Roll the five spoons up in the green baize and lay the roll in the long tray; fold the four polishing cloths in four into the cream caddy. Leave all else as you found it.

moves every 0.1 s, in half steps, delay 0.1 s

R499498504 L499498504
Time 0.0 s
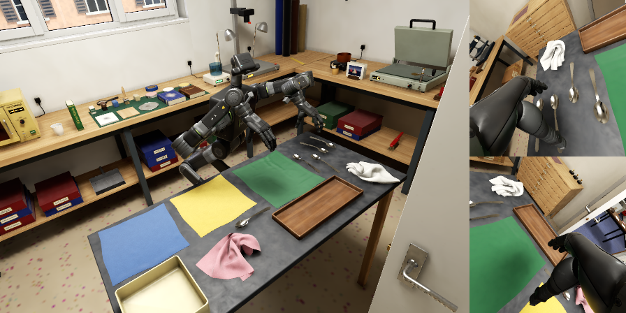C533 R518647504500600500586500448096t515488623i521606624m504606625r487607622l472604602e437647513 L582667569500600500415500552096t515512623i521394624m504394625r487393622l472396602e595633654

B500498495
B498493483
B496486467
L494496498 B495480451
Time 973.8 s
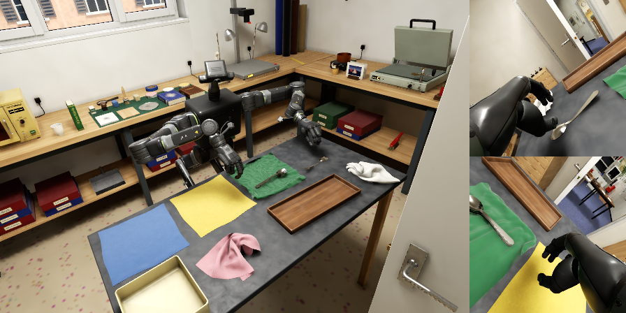C533 R487676495500600500572500430030t515524624i524569625m506569625r490540566l479539559e393646504 L584682550527583452460555573029t515475624i523431625m507431625r490459566l479461559e588654666

L455524443505482504500
L467526447506484502500
L473528452504486501500
L478528455504488501500
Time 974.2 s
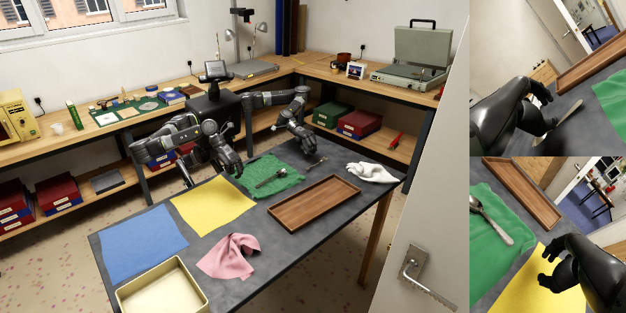C533 R487676495500600500572500430030t515524624i524569625m506569625r490540566l479539559e393646504 L577687539530585457451552570029t515475624i523431625m507431625r490459566l479461559e591655646

L481528459504490501500e495506428
L486524463502490501500e494504438
L488520470502492501500
L491514479502494501500
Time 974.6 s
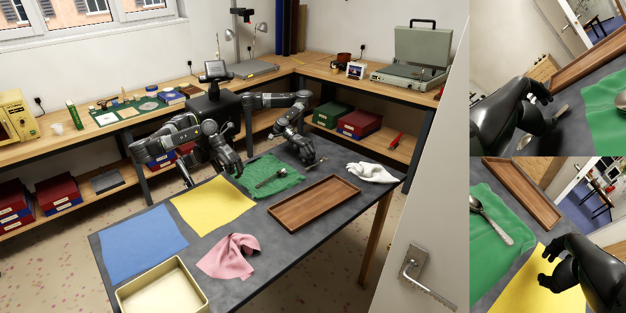C533 R487676495500600500572500430030t515524624i524569625m506569625r490540566l479539559e393646504 L574692532532586461446551567029t515475624i523431625m507431625r490459566l479461559e590656635

L495508490
L499502497
hold
hold
hold
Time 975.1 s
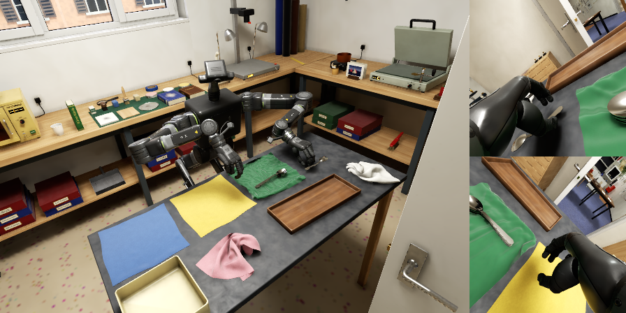C533 R487676495500600500572500430030t515524624i524569625m506569625r490540566l479539559e393646504 L574694530533587462445550567029t515475624i523431625m507431625r490459566l479461559e589657630

hold
L501498503
L503498503
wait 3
L499500502t500497500i500502500m500503500
L499502502t501497500i500501500m500502500
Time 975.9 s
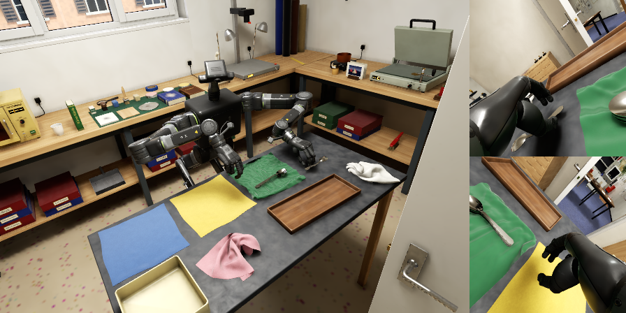C533 R487676495500600500572500430030t515524624i524569625m506569625r490540566l479539559e393646504 L574694530532587462445550567029t515475624i523431625m507431625r490459566l479461559e589657631

L499504502t501489498i500505499m499505498r500500498l500500499
L500508500499500502500t500501500i501500500m500501500r499500500l500500501
L500510500t501493498i500504499m500504499r500500499l500500499
L500512500t500503501i500500501m500500501r500500501l500500501
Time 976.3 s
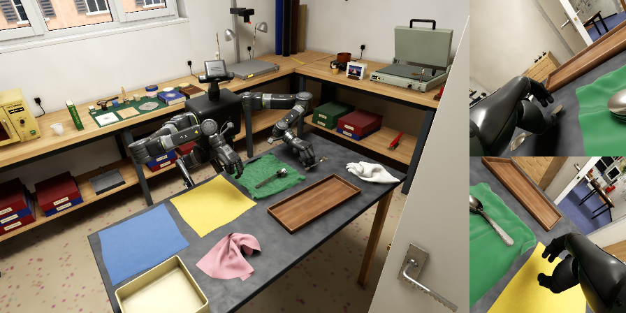C533 R487676495500600500572500430030t515524624i524569625m506569625r490540566l479539559e393646504 L574695530532587462445550567019t515468623i524435625m506435624r490460565l478461559e589657631

L500510500502500501500t500496500i499502500m500502500l501500500
L501510498t501488497i499506499m500505498r500500498l501500498
L501506496t500503501i500499500m500499500r500500501l501500500
L503504497i501498501m500498501
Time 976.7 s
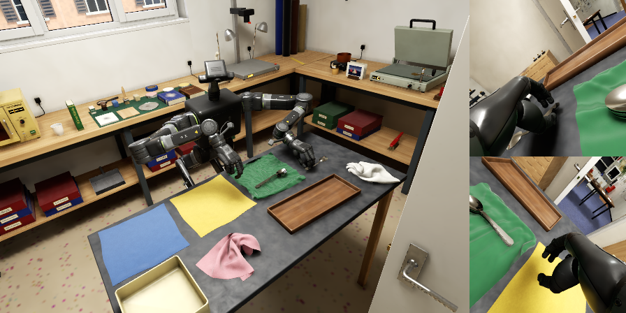C533 R487676495500600500572500430030t515524624i524569625m506569625r490540566l479539559e393646504 L574698529532587463444549567009t516463622i523438624m506438624r490460565l479461558e589659630

Li501496501
Ll500500501
hold
L500498500t499503501
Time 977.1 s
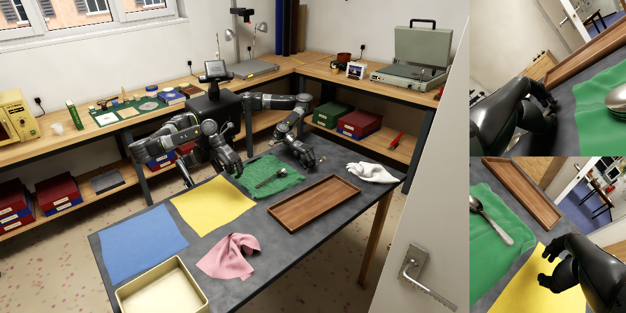C533 R487676495500600500572500430030t515524624i524569625m506569625r490540566l479539559e393646504 L575698528531587463444549567020t516470624i524435625m506435625r490460566l479461560e589659630

hold
Lt499504501
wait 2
Lt500496500i500505500m500505500
Lt500495500
Li500505500m500505500
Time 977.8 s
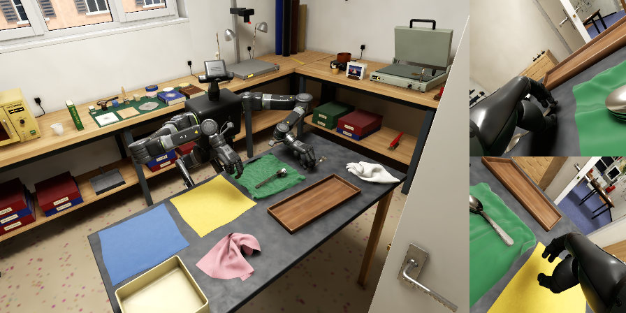C533 R487676495500600500572500430030t515524624i524569625m506569625r490540566l479539559e393646504 L575698528531587463444549567017t515469625i524437625m506437625r490460566l479461560e589659630

Lt500495500i500505500m500505500
Lt500496500i500505500m500505500
Lt500495500i500505500m500505500
Lt500499500i500504500m500505500
